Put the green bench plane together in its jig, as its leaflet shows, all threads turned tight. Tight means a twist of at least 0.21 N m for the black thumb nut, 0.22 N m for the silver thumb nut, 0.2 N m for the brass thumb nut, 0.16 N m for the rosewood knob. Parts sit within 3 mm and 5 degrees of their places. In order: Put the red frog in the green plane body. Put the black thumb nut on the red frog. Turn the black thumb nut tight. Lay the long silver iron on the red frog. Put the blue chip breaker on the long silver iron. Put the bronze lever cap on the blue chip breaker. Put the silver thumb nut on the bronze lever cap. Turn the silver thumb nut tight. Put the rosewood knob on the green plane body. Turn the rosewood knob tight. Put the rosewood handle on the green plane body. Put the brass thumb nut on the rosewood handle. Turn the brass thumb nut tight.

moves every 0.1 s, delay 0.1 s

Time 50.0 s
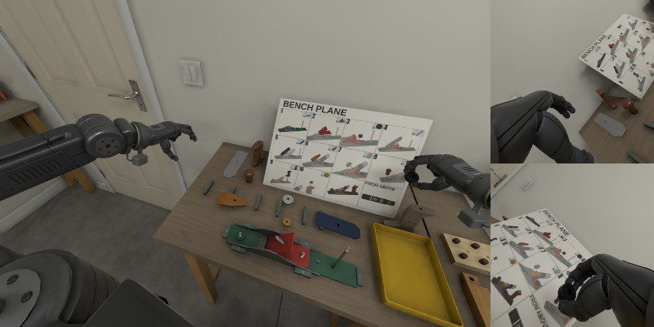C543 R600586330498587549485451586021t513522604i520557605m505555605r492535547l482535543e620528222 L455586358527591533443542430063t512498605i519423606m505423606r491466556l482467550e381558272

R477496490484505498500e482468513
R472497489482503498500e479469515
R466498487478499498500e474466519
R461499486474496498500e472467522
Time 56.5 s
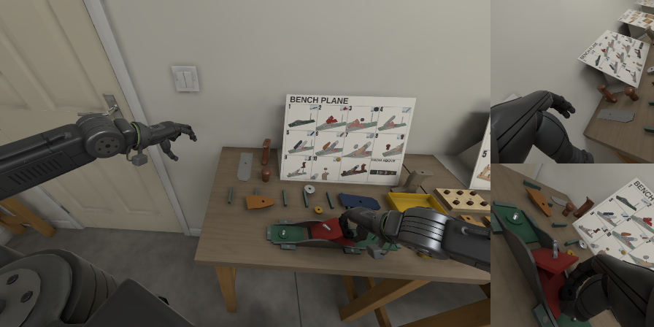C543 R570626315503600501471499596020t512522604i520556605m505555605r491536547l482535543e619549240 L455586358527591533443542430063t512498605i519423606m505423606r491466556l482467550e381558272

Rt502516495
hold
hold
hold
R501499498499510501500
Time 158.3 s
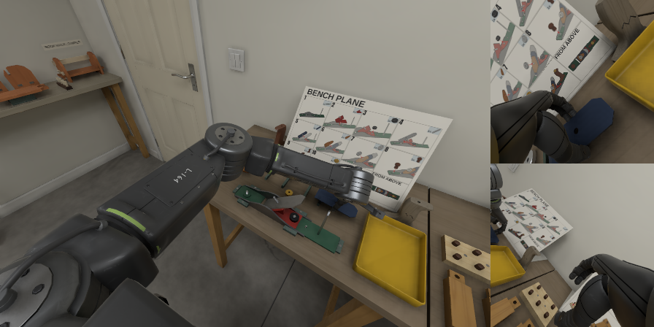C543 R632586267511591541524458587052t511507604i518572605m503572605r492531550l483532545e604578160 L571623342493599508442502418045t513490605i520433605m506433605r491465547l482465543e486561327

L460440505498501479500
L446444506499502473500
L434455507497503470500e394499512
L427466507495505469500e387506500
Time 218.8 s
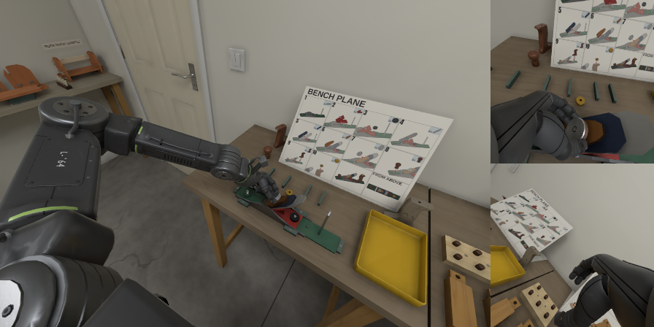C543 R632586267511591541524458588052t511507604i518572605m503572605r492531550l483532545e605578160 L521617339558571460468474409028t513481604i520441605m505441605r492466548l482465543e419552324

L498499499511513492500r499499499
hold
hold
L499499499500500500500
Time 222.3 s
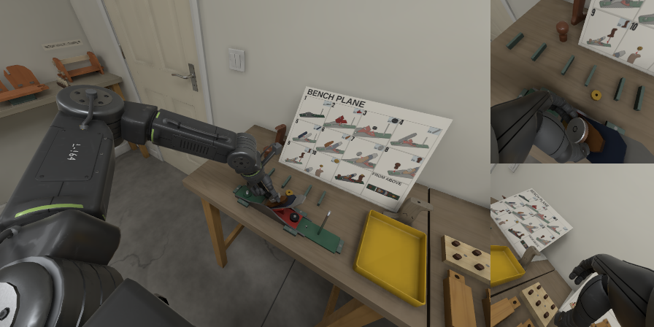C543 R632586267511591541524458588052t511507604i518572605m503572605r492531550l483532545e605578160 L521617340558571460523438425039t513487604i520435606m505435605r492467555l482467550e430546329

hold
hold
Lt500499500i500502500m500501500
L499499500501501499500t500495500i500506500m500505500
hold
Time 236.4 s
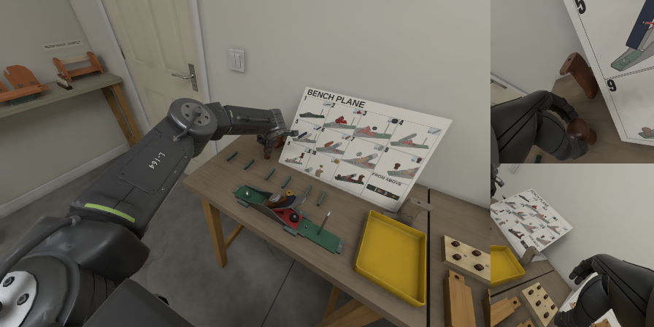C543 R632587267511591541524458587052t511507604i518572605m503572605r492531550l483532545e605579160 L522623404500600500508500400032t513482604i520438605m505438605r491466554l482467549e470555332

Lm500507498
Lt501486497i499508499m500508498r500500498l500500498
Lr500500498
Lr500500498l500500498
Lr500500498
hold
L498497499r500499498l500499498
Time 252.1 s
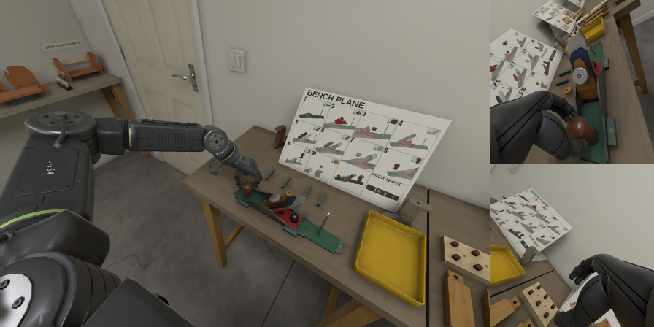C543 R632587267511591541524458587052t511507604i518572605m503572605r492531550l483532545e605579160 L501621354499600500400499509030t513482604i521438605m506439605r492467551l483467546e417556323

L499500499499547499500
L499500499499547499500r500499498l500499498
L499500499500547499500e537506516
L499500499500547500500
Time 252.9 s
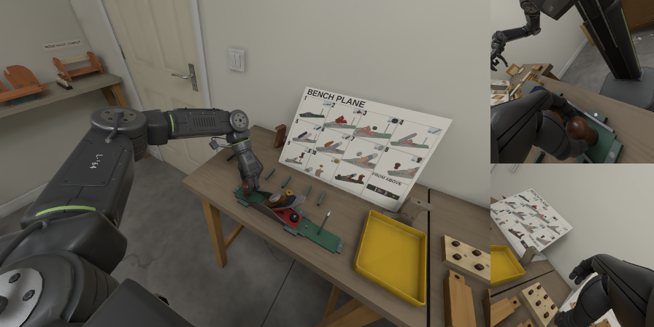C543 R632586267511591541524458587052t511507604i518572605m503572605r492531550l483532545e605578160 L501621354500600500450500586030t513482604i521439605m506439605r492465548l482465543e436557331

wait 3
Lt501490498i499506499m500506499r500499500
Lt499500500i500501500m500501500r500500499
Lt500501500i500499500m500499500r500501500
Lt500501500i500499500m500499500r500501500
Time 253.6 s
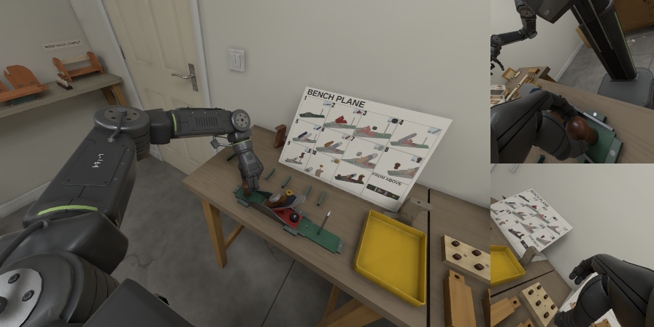C543 R632586267511591541524458587052t511507604i518572605m503572605r492531550l483532545e605578160 L501621354500600500450500587034t513483605i521436605m506437605r492466547l482465543e437557331

Lt500502500i500498500m500498500
Lt500503500i500498500m500498500r500499500
Lt500504500i500496500m500496500
L499499499i500497500
Li500499500m500499500r500500501l500501501
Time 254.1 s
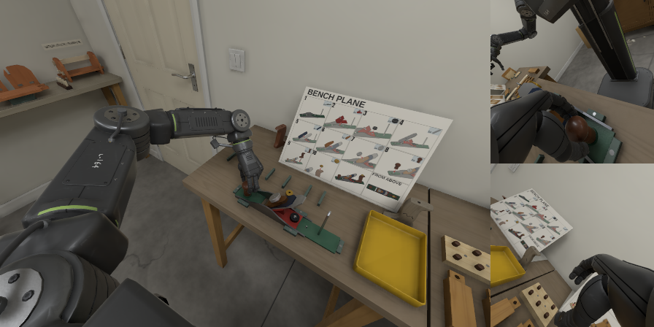C543 R632586267511591541524458588052t511507604i518572605m503572605r492531550l483532545e605578160 L501621354500600500450500587042t512487605i521433605m506433606r492465547l482465543e437557331

Li499501500r500501503l500501504
hold
Lr500501506
hold
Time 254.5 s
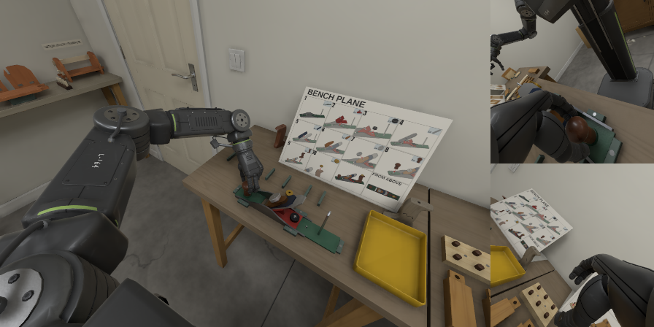C543 R632586267511591541524458587052t511507604i518572605m503572605r492531550l483532545e605578160 L501621354500600500450500587042t512488605i520434605m506433606r492466551l482466546e437557331

Ll500500501
Lr500500502l500500501
Ll500500501
L499500499500499500500m500501500l500500501
L499500499500491500500l501501503
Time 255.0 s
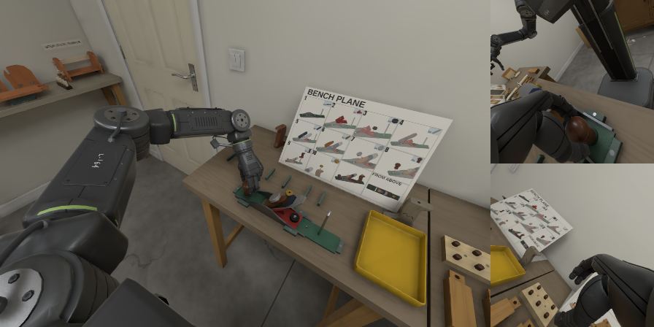C543 R632586267511591541524458587052t511507604i518572605m503572605r492531550l483532545e605578160 L501621354500600500450500587042t512488605i520434605m506433606r492466555l482466548e437557331

L499499499500479500500
Re501498501 L499499499500462500500l500500501e470495491
L498499499500447500500
L498499499500437500500
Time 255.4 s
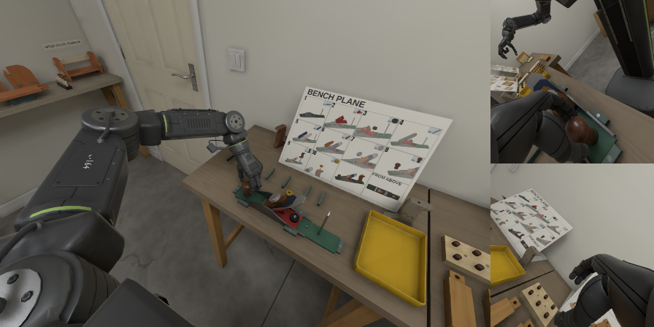C543 R632587267511591541524458588052t511507604i518572605m503572605r492531550l483532545e605578160 L501621354499600500423499564041t512488605i520434605m506434606r492466555l482467550e428556329

L498499499500434499500e459486481
L499498499501438499500
L500498499501443498500
L500499498501446498500e485485490
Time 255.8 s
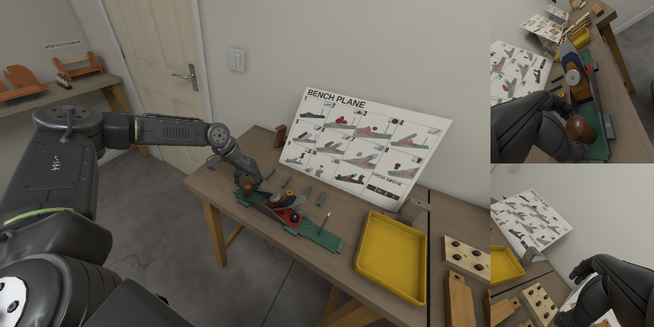C543 R632587267511591541524458587052t511507604i518572605m503572605r492531550l483532545e605578160 L500621355497600500400497496041t513488605i520434605m506434606r492466555l482467550e417551323

L501499497500448498500e488500493
L501498497500448499500e491513496
L501498499501444499500
L500498501502440499500
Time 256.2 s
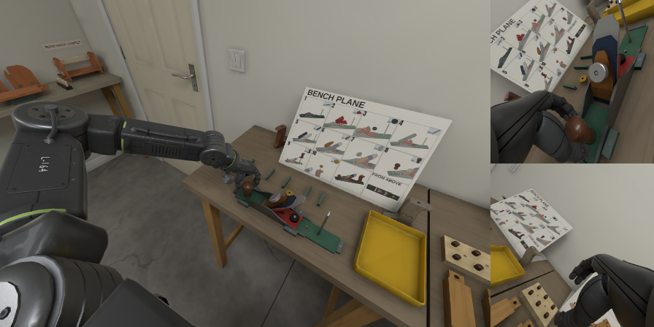C543 R632586267511591541524458588052t511507604i518572605m503572605r492531550l483532545e605578160 L501621353498600498426497433041t513488605i520434605m506434606r492466555l482467550e414552321

L501497502503452498500
L501497501502471498500
hold
hold
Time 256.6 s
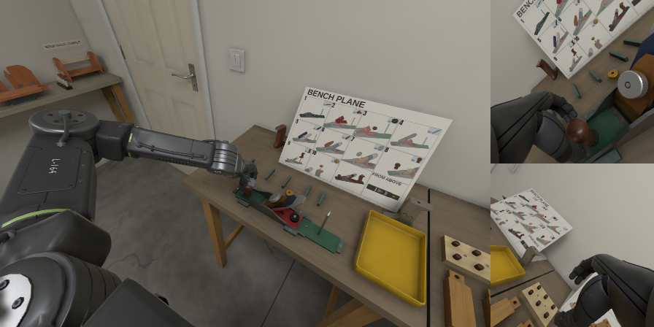C543 R632587267511591541524458588052t511507604i518572605m503572605r492531550l483532545e605578160 L501621354500600500452500412041t513488605i520434605m506434606r492466555l482467550e417554323

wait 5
L499500500
hold
hold
L500500499
hold
hold
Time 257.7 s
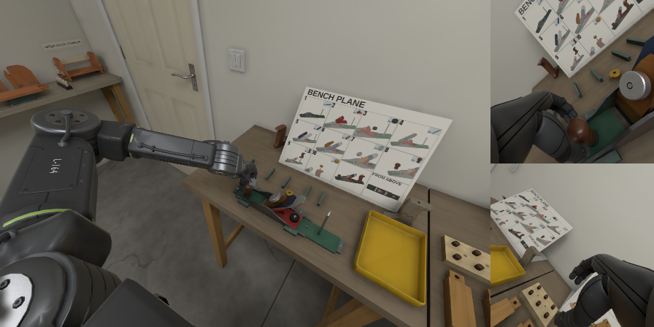C543 R632586267511591541524458588052t511507604i518572605m503572605r492531550l483532545e605578160 L501621354500600500452500412041t513488605i520434605m506434606r492466555l482467550e417555324

L499499499500501501500t500495500i500505500m500505500
Lm500506500
L499499500500502500500t500495500i500505500m500506500
Lt500501500i500506500m500501500
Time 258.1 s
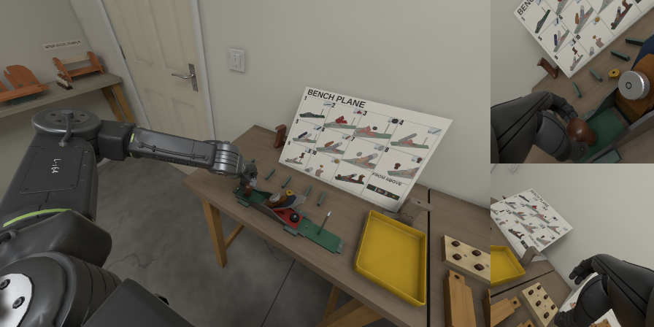C543 R632586267511591541524458587052t511507604i518572605m503572605r492531550l483532545e605578160 L501621354499600500452499412034t513485605i520438606m506438606r492466555l482467550e417554324

L499500499500502500500t500498499i500501499m500502499
L499500499500504500500t500489498i499504499m500505498r500500499
L499500499500518500500t501481496i499507498m499508497r500500497l500500498
L499500499500533500500t501480495i499509498m499509497l501500498e489494493
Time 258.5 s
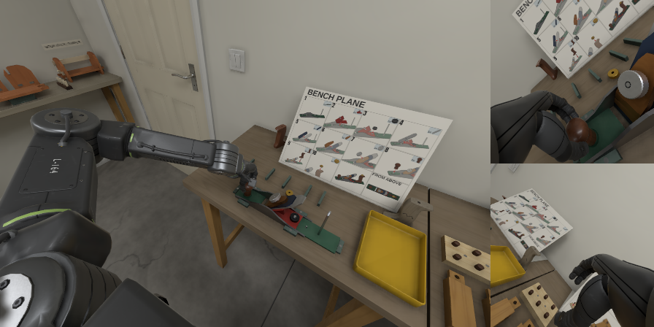C543 R632586267511591541524458588052t511507604i518572605m503572605r492531550l483532545e605578160 L501621354500600500448499414032t513484604i520439605m505439605r492466555l482467550e416554323

L499500499500545500500m500509497
L498500499500549500500t501480495i499510498m500511497r500500498l501499498
L499500500500550499500i499511498r500500498l500500498
L499499500500550499500r500500498l500500498
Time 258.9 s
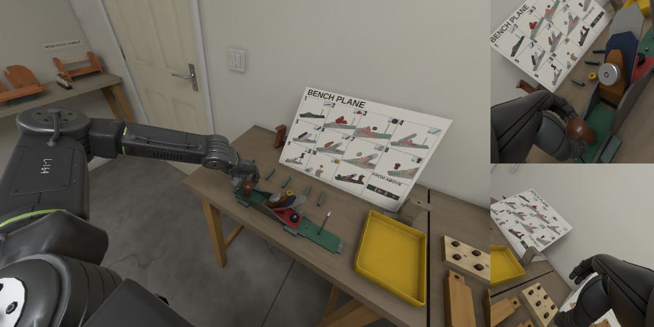C543 R632587267511591541524458587052t511507604i518572605m503572605r492531550l483532545e605578160 L501621354498600499414498449031t513482604i520439605m505439605r492466552l482466547e414552321

L499499501500550499500r500500498l500500498
L499500500500551499500
L499500500499551499500t500480495r500499498l500500498
L499500500499552499500
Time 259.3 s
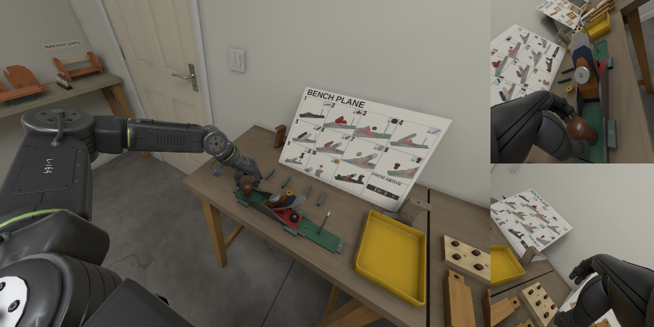C543 R632587267511591541524458587052t511507604i518572605m503572605r492531550l483532545e605578160 L501621354498600501400498504031t514482604i520439605m505439605r492467549l482466545e417555324

L499500500499552499500e532509516
L499500500499551499500
L500500500499551500500t498481495i499512497r499499499l500499499
L500500500499548500500e542503514
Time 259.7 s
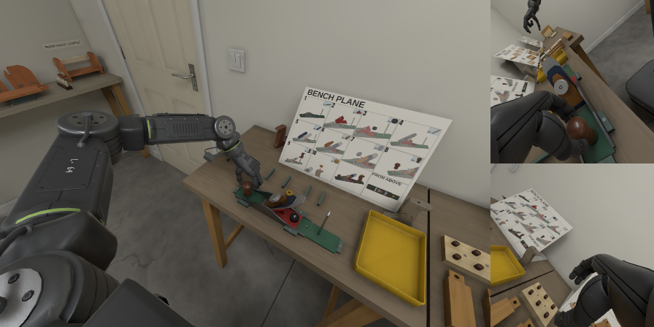C543 R632586267511591541524458587052t511507604i518572605m503572605r492531550l483532545e605578160 L501621354500600500424500565031t514482604i520438605m505439605r492465548l482466543e428558329

L499500500499535500500
L499500500
hold
hold
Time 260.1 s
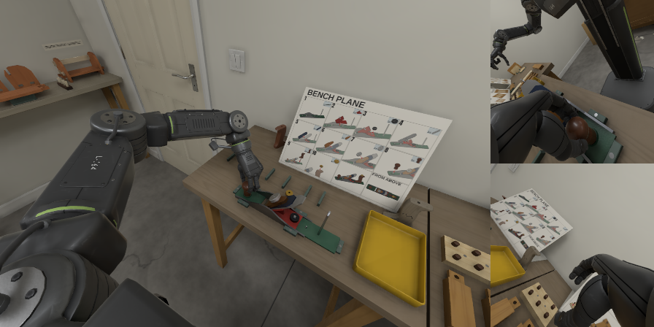C543 R632587267511591541524458587052t511507604i518572605m503572605r492531550l483532545e605578160 L501621354500600499447501585031t513482604i521439605m505439605r491465547l482465543e436559331

hold
Lt499486496i499509498m500509497r500499499e502495501
Lt500495499i500503499m500503499r500499500
L499499500500499501500t500501500i500499500m500499500r500501500
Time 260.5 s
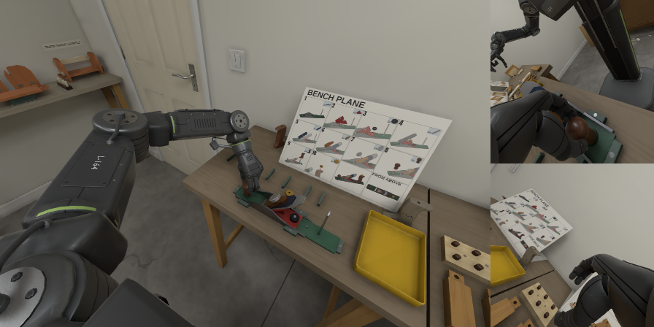C543 R632587267511591541524458587052t511507604i518572605m503572605r492531550l483532545e605578160 L501621354500600499447501585031t513482604i521439605m505439605r491464547l482465543e436557331

L499499500500495501500t500501500i500499500m500499500r500501500
L499500499500479500500t500502500i500498500m500498500
Re500499500 L499500499501461500500t500502500i500498500m500498500e468495490
L498499499501448500500t500503500i500497500m500497500
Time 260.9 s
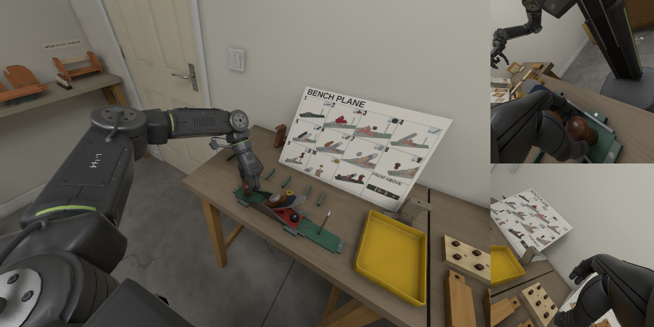C543 R632586267511591541524458588052t511507604i518572605m503572605r492531550l483532545e605578160 L501621354499600500437500578036t513484604i521436605m505437606r491465547l482465543e431557330

L498499499500442500500
L498499498500440499500i499499500r500500502l500501501e463488483
L499499498500440499500r500501505l500501505
L500499498501443499500t499501500r500501504l500501504
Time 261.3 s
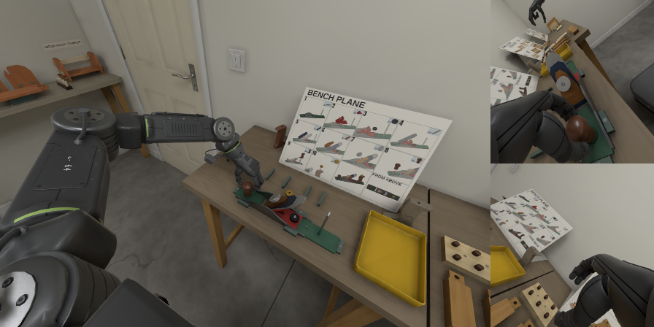C543 R632587267511591541524458587052t511507604i518572605m503572605r492531550l483532545e605578160 L501622354498600500403498523040t513487604i520434605m505434606r491465548l482466543e419553324

L500498497501446498500e485488490
L501498497501447498500r500500502l501501502e489500493
L501498497500446498500l501501502
L501498499501444499500r500500502l501501502
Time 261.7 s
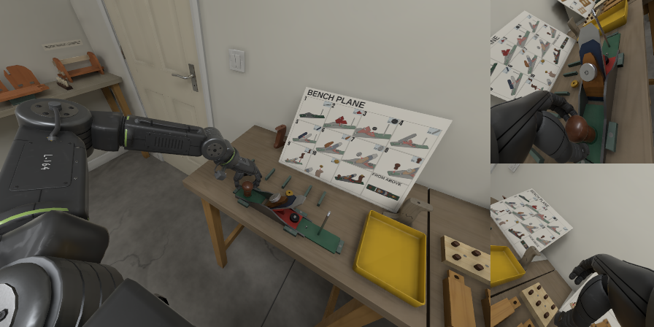C543 R632587267511591541524458588052t511507604i518572605m503572605r492531550l483532545e605578160 L501621354498600499408498460041t513487604i520434605m505434606r492466552l482467548e414551321

L501498501502442499500r500500502
L501498501503452499500l500500501
L501498501502470498500r500500502
Lr500500501
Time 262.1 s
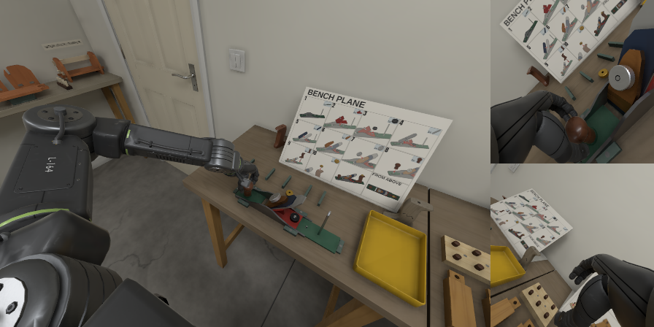C543 R632586267511591541524458588052t511507604i518572605m503572605r492531550l483532545e605578160 L501621354499600499447499415041t512487604i520434605m505434606r492466555l482468549e418553324

hold
hold
hold
L499500499500501501500t500497500i500503500m500504500
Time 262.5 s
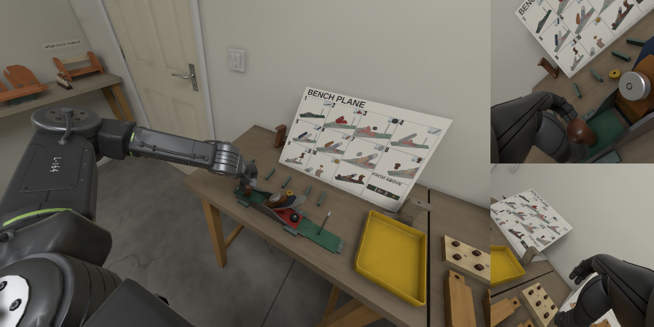C543 R632586267511591541524458587052t511507604i518572605m503572605r492531550l483532545e605578160 L501621354500600500452500412041t512487604i520434605m505434606r492466555l482468550e418553324

Lt500495500i500505500m500506500
L499499499500502500500i500505500
L499499500500502500500t500501500i500505500m500506500
L499499500500502500500t500501500i500505500m500501499
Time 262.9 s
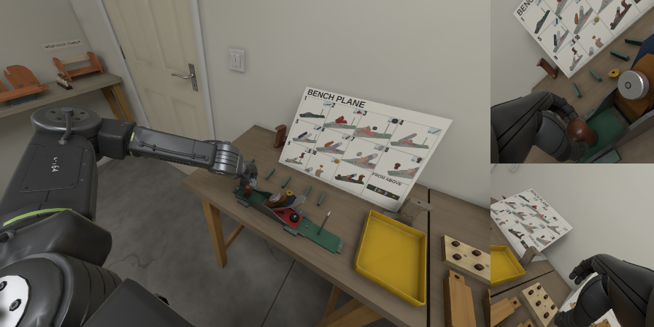C543 R632586267511591541524458588052t511507604i518572605m503572605r492531550l483532545e605578160 L501621354500600500451500413034t512485604i520439605m505439606r492466555l482468550e418553324

L499500499500504500500t500495500i500502500m500503499
L499500499500518500500t501485498i499504499m500506498r500500498l500499499
L498500498500533500500t502478495i499508498m500509497l501500498
L498500499500545500500t502479494i499509497m500510496r500500497l501499498e490493493
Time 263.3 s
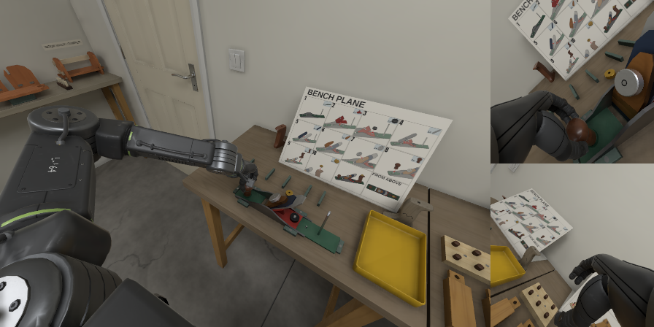C543 R632586267511591541524458587052t511507604i518572605m503572605r492531550l483532545e605578160 L501621354499600499432499427031t513482604i520439605m505439605r492466554l482467548e416553322

L498500499500549500500t501479494i499512497m500512496l501499498
L499500500500550499500m500513496r500500498l501500498
L499500501500550499500r500500498l500500498
L499500501500550499500r500500498l500500498
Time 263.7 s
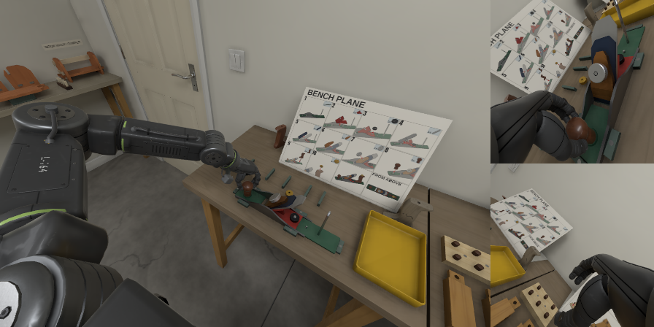C543 R632587267511591541524458587052t511507604i518572605m503572605r492531550l483532545e605578160 L501621354498600500405498469030t514482604i521439605m505439605r492466551l483467546e414551321

L499500500499551499500
L499500500499551499500t499480495r500500498l500500498
L499500500499551499500
L499500500499551499500e532511516
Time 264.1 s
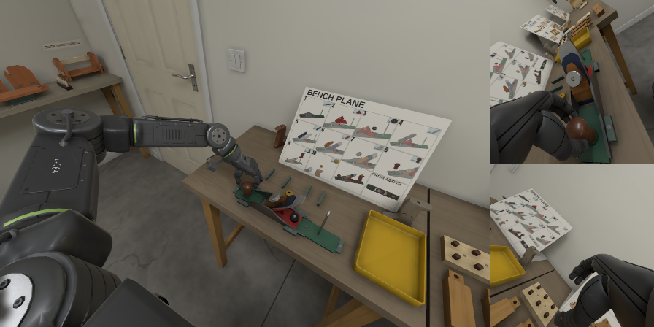C543 R632587267511591541524458587052t511507604i518572605m503572605r492531550l483532545e605578160 L501621354499600500404499526030t514482604i521439605m505440605r492467549l482467544e420556325

L499500500499551499500r500499499l500499499
L499500500499552500500
L499500500499549500500e543501515
L499500500499535500500t496480494r500499499l500499500
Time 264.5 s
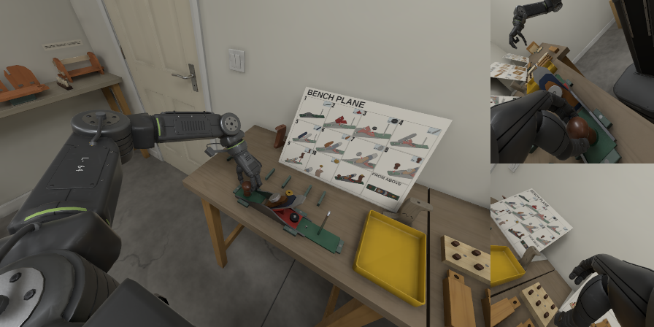C543 R632587267511591541524458587052t511507604i518572605m503572605r492531550l483532545e605578160 L501621354500600500434500575030t517482604i520439605m504440605r492466548l482466543e432558330

L499500500500519500500
L498500499500494500500t492480494m501510497
L498500499
Lt491480494r499499499
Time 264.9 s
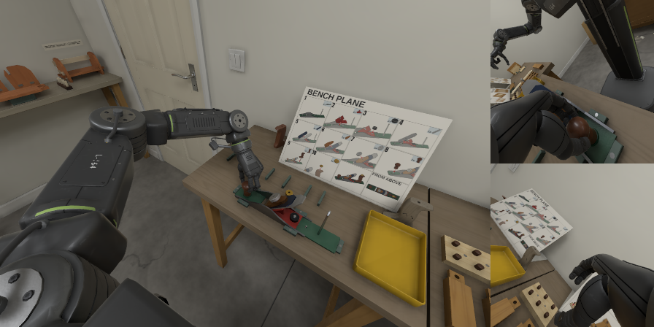C543 R632586267511591541524458587052t511507604i518572605m503572605r492531550l483532545e605578160 L501621354500600500438500579030t515482604i521439605m504440605r492465547l482465543e434557331

L499500500
hold
Lt496487497i499508499m501507498
Lt499497500i500502500m500502500
Lt500501500i500499500m500499500
Lt500501500i500499500m500499500
Lt500501500i499498500m500498500
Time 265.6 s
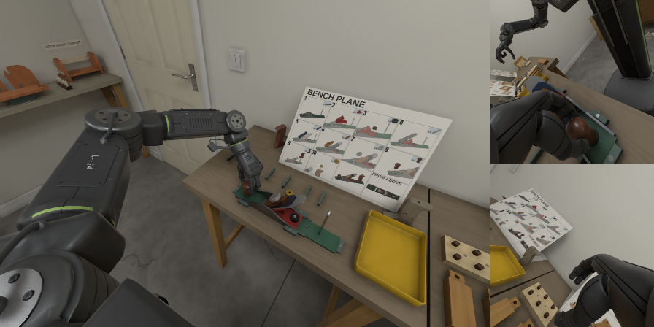C543 R632586267511591541524458588052t511507604i518572605m503572605r492531550l483532545e605578160 L501621354500600500438500578034t515484605i521437606m504438606r491464547l482465543e433557330

Lt500502500i499498500m500498500
Lt499505500i499496500m500495500r501501502l500500501
Lt498504500r501502503l500500503
Lt498502500i500499500m501497500r500501505l500501503
Lr500501503l501502505
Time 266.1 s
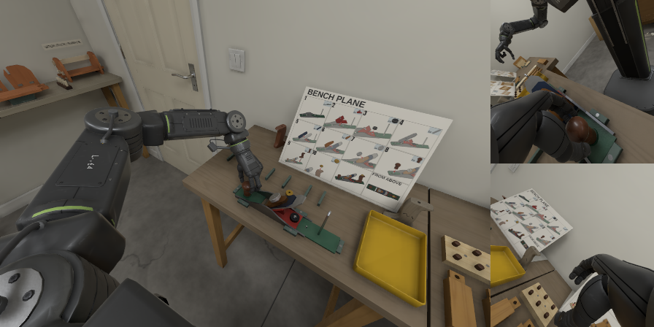C543 R632586267511591541524458588052t511507604i518572605m503572605r492531550l483532545e605578160 L501621354500600500438500578042t514488605i520433606m504433606r492466550l481465545e433557330

hold
Lr500500502l500500501
Lr500500502l500500501
Ll500500501
Lr500500502
hold
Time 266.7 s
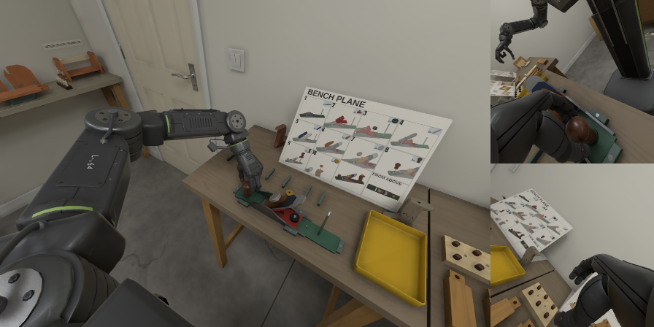C543 R632586267511591541524458587052t511507604i518572605m503572605r492531550l483532545e605578160 L501621354500600500438500578042t513488605i520434606m505433606r492466555l482467549e433557330

Lm500501500l500500501
L499499499500493500500r500500501
L499499500500483500500
L498499500501470500500
L498499500501460500500
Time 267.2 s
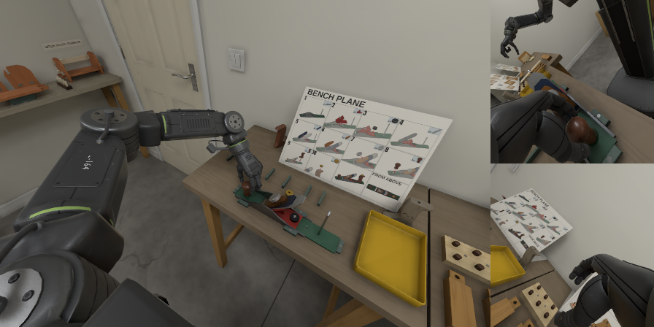C543 R632586267511591541524458588052t511507604i518572605m503572605r492531550l483532545e605578160 L501621354500600500426500568042t513488605i520434606m505434606r492466555l482467550e429557329

L498499499500454499500
L499499498500452499500e469491485
L500499498500462498500
hold
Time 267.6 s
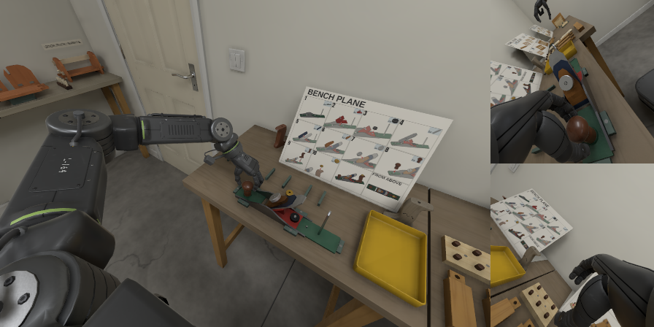C543 R632586267511591541524458588052t511507604i518572605m503572605r492531550l483532545e605578160 L501621354499600500402499522042t513488605i520434606m505434606r492466555l482467550e419555324

L500499499500491499500
hold
hold
hold
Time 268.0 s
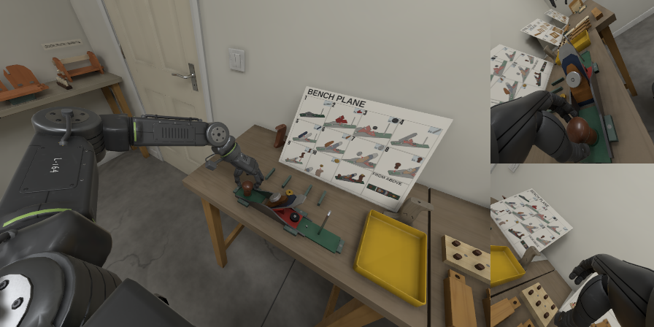C543 R632586267511591541524458588052t511507604i518572605m503572605r492531550l483532545e605578160 L501620354500600500401500514042t513488605i520434606m505434606r492466555l482467550e418554324

L499499499500501500500t499496500i500505500m500505500
L499499499500502500500t499495500i500506500m500506500
Lt500495500i500506500m500506500
L499500499500502500500t500495500i499502500m500506500
L499500499500502500500t500496499i499504499m500503499
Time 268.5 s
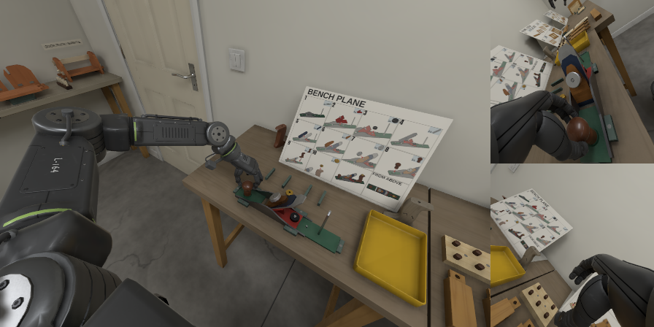C543 R632586267511591541524458587052t511507604i518572605m503572605r492531550l483532545e605578160 L501620354500600500401500516033t512484605i521438606m505439606r492466555l482467550e418554324

L499500499500503500500t501487497i499508498m500507497r500500498l501500498
L499500500500509500500t502479494i499512497m500511495
L499500500500516500500t502476493i499513497m500512495r500500497
L499500499500521500500t501476493i499514497m500512496l500500498
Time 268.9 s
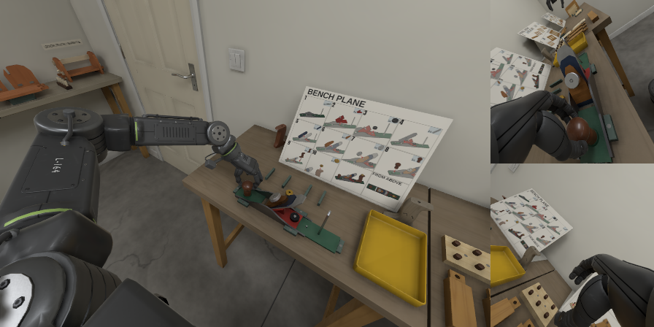C543 R632586267511591541524458588052t511507604i518572605m503572605r492531550l483532545e605578160 L501620354500600500402500522030t514482604i520439605m505440605r492466554l482467549e419555325

L499500499500523500500r500500498
L499500499500524500500t498477493r500500498l500500498
L498500499500524500500r500500498l501500498e517502508
L498500498500520500500
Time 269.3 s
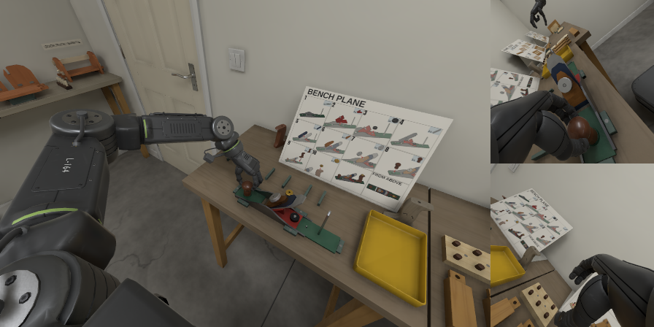C543 R632586267511591541524458588052t511507604i518572605m503572605r492531550l483532545e605578160 L501620354500600500411500546029t516482604i521439606m504442605r492466551l482467546e424557327

L498500498500515500500t496477493m501510497r500500498l500499498
L498501498500511500500
L498501499500509500500
L498501500500509500500t494477493r500499499l500499499
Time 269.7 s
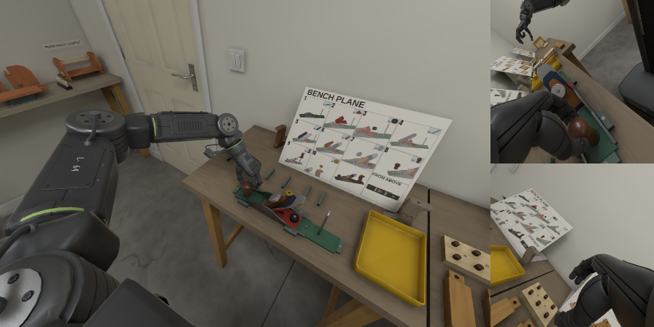C543 R632587267511591541524458587052t511507604i518572605m503572605r492531550l483532545e605578160 L501620354501600500420501561029t516482604i521440606m504441605r492466549l482466544e427557328

L499501500500508500500
L499501500500509501500
L498501500500509501500t493477493r499499499l500500499
L498501500500509501500
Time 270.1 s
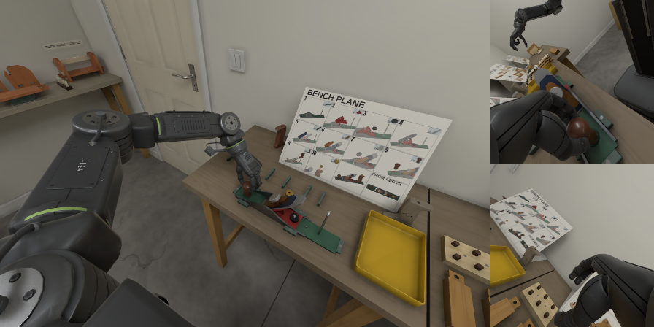C543 R632587267511591541524458587052t511507604i518572605m503572605r492531550l483532545e605578160 L501620354501600500426501568029t516482604i521440606m504441605r492465548l482465544e430558329

L499500500500499500500
Lt492477492r500499499
hold
Lt492478493m501511496
